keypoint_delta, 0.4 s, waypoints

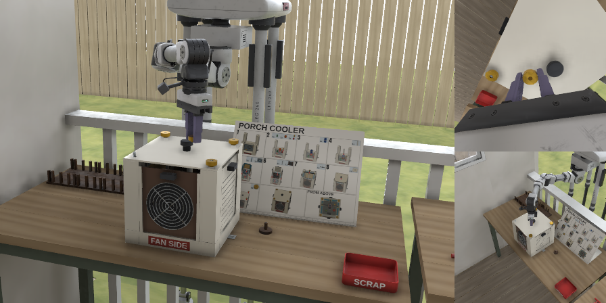R -78 360 1329, 0 100 -1, -54 1 84, 29. Base. Camera 658, 1 29 96, 100 -3 0

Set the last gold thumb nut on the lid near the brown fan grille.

R421485491512501517484500466 B500500500
